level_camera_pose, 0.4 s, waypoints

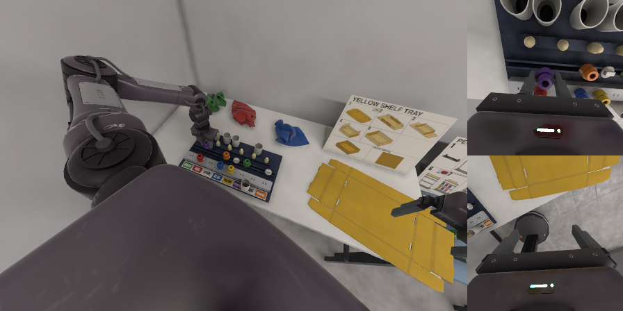R 448 400 49, 0 100 0, 72 0 -69, 110. L -140 651 488, 0 100 0, 92 0 -39, 37. Base. Head 44 57. Camera 1540, 0 84 54, 100 0 0
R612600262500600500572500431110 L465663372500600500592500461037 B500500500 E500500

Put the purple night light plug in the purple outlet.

L479655360500600500592500460000 E499500
